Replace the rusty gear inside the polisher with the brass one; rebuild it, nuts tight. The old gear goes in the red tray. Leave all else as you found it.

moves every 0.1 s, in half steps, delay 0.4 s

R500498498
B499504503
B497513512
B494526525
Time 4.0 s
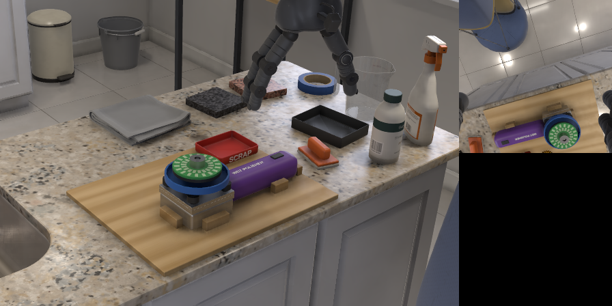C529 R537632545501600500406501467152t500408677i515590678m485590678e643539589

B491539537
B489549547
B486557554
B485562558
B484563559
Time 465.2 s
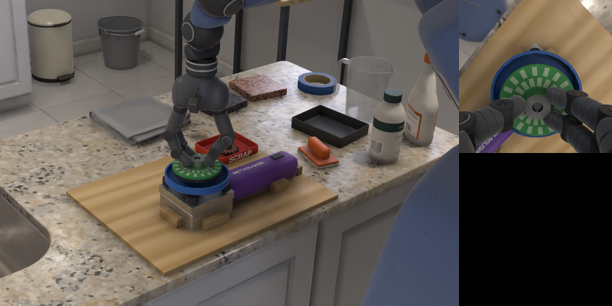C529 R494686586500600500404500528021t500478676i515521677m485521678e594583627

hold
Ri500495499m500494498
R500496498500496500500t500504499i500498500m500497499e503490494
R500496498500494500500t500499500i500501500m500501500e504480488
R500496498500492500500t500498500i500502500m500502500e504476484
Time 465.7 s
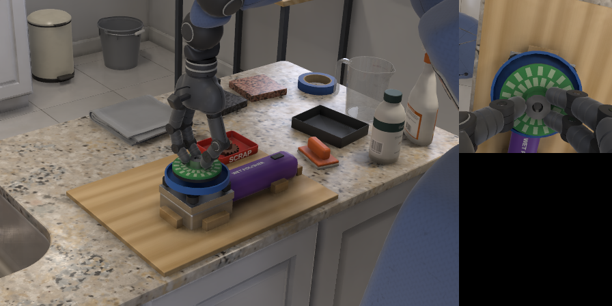C529 R494686586500600500425500567020t500478676i515521677m485520678e594586629

R500496498500484500500t500497500i500503500m500503500e504478486
R500496498502454500500t500496500i500504500m500504500
R502498498502420500500e504482488
R502500498500402500500i500502500m500504500
R500496498500398500500e506478485
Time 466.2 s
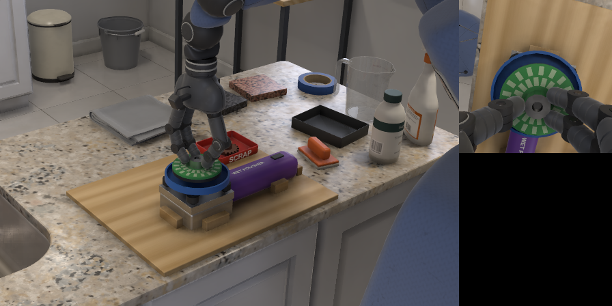C529 R494686586500600500423500564023t500476677i515522678m485522678e594582627

R498496500500398500500i500501500
R498498498502398500500e502478484
R498498498502398500500
R498496498500398500500t500499500e504478484
R500498498500400500500
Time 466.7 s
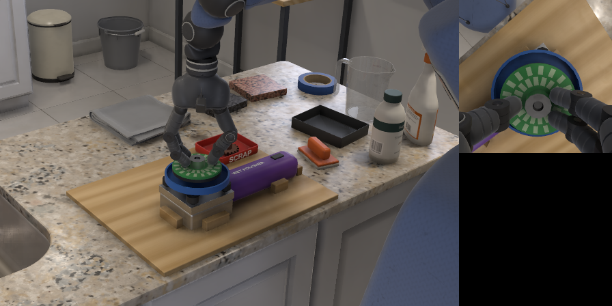C529 R494686587500600500400500503031t500472677i515526678m485526678e596576623

R498496498500404500500
R498498498500408500500
R496498497502408502500
R499498496502404502500
R501498496500420500500
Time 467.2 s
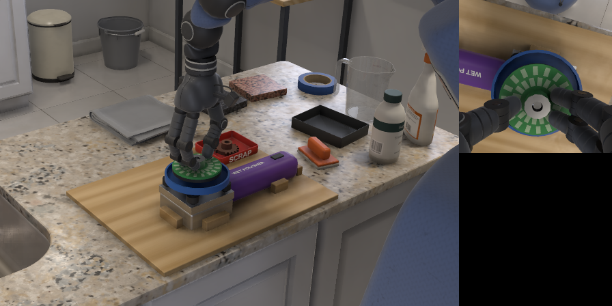C529 R494686587500600500444500417033t500471677i515527678m485527678e596570618

R500496498500458500500
R498498498
hold
hold
hold
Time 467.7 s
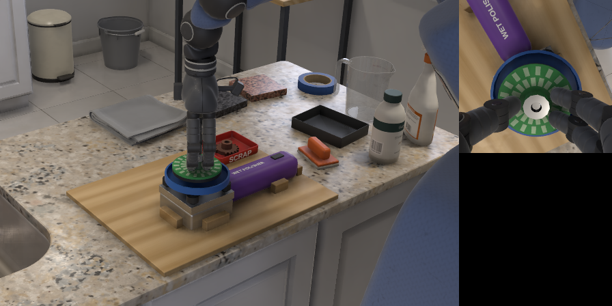C529 R494686587500600500518500402033t500471677i515527678m485527678e596566615

hold
R500498498
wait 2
R500496498
hold
Rt500504500i500497500m500495500
Rt500505500i500496500
Rt500505500m500494500
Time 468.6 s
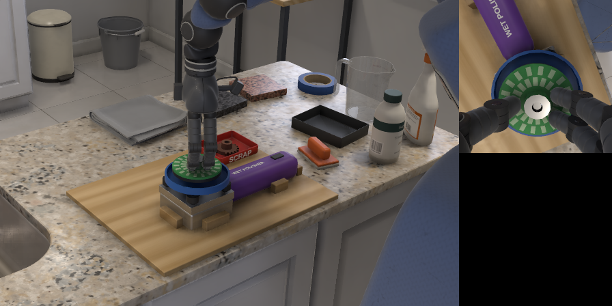C529 R493686587500600500519500402033t500471677i515527678m485527678e597566615

Rt500505500i500496500m500494500
Rt500505500i500496500m500494500
Rt500501500i500496500m500500499
Ri500499500m500500499
Rt500511496i500493498m500490497
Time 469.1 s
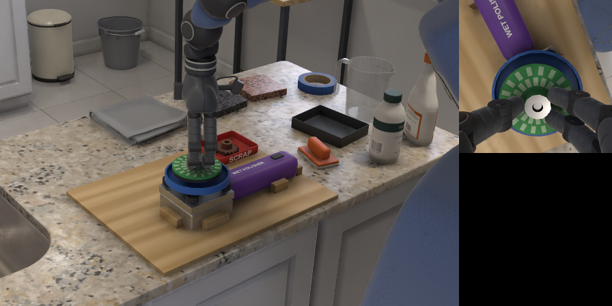C529 R494686587500600500519500402023t500476677i515523678m485522679e597566615

Rt500521491i500486495m500482494
Rt500521491m500482494
R501498496500504500500i500486495m500482494
R501498496500524500500t500520492i500487495
R501498496500544498500m500483494e497510508
R503498496500554498500
R501498496502556500500
R501498496500558500500
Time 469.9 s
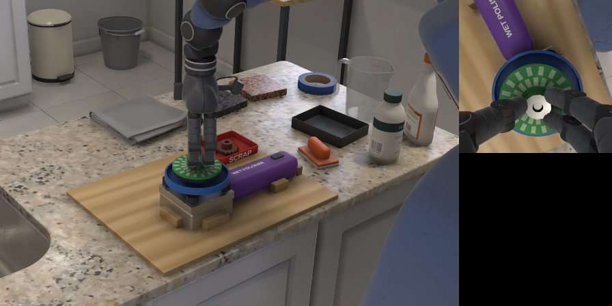C529 R493686587500600500518500402018t500479676i515520677m485520678e597566615

R503496496500558500500e496514512
R501498496500556498500
R501498496500556498500
R501498496500556500500
R501498496500558500500t500522490i500485494m500481492e500514512
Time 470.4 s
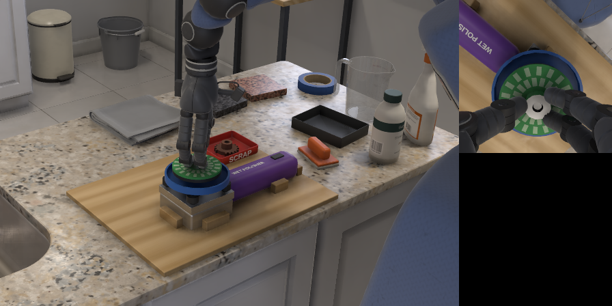C529 R494686587500600500477500403018t500479676i515519677m485520678e597570618

R500496498500558500500t500525488i500483493m500478491
R500496498500558500500t500528487i500481492m500476490
R500496498500558500500
R500496498500554500500t500527487e498498498
R500496498500542498500e500482486
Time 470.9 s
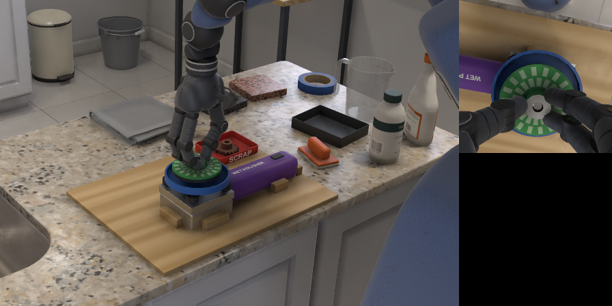C529 R494686587500600500429500430018t500479676i515519677m485520678e596573621

R498496498500530498500e500482484
R501498496500490500500e501512510
hold
hold
hold
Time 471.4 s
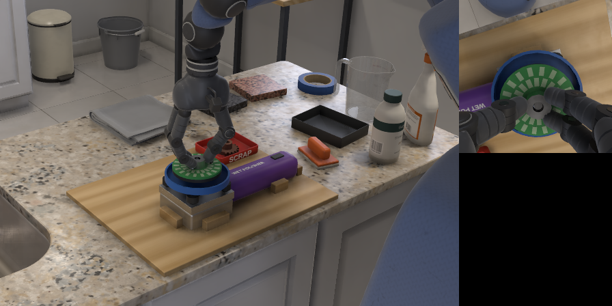C529 R494686587500600500405500469017t500480676i515519677m485520678e596573621

hold
R501496496500498500500t500515494i500489496m500487495
R501496496500496500500t500501500i500499500m500499500
Rt500499500i500501500m500501500
R501492496t500497500i500502500m500502500
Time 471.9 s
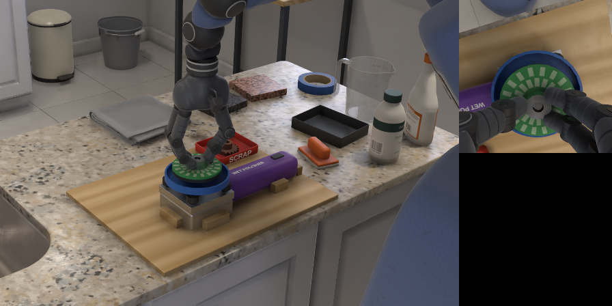C529 R494686587500600500406500465017t500480676i515519677m485520678e596574622

R501486496t500497500i500503500m500503500
R499474496t500493500i500507500m500507500
R498450498t500485500i500516500m500517499e511470479
R500428498t500478500i500522500m500522499e520440456
R501406496m500517499e525432447
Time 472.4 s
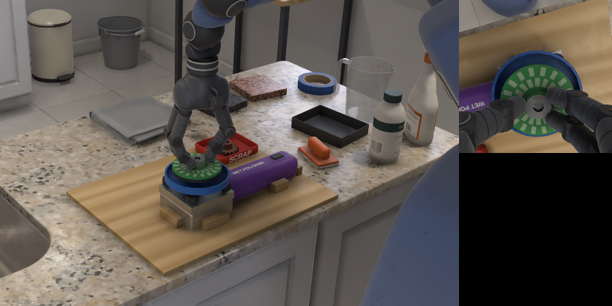C529 R494686587500600500407500463023t500477676i515522678m485523679e596574622

R501402496e522446457
R499434496m500503500e511472475
hold
hold
hold
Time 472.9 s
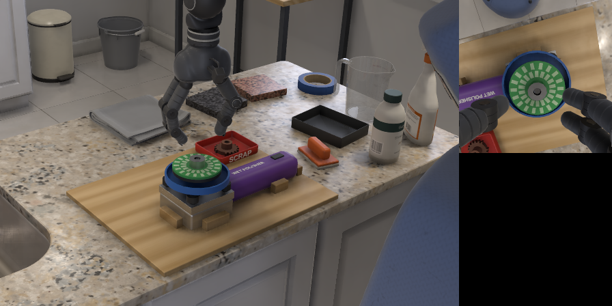C529 R494669587499600500407500463065t500456676i515543678m485544678e601563614

hold
hold
hold
R501498496
R501498496
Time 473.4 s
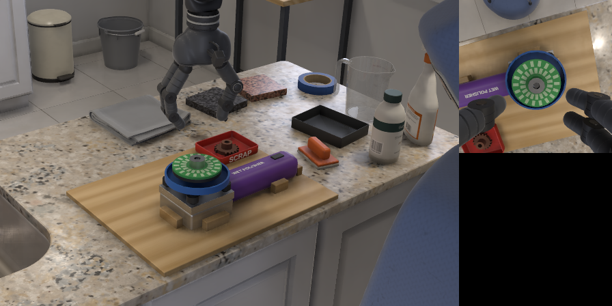C529 R494664587500600500407500463069t500454676i515545678m485546678e602559610

hold
hold
hold
hold
hold
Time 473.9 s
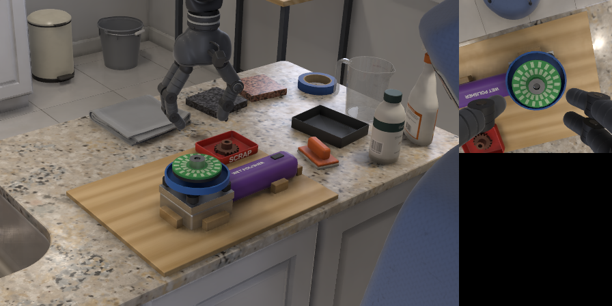C529 R494664586500600500407500463069t500454676i515545678m485546678e602559610

hold
hold
hold
hold
hold
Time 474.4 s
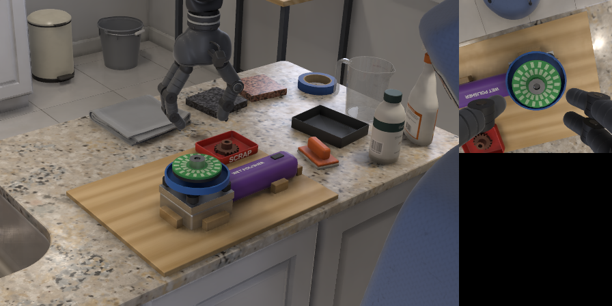C529 R494664586500600500407500463069t500454676i515545678m485546678e602559610

done
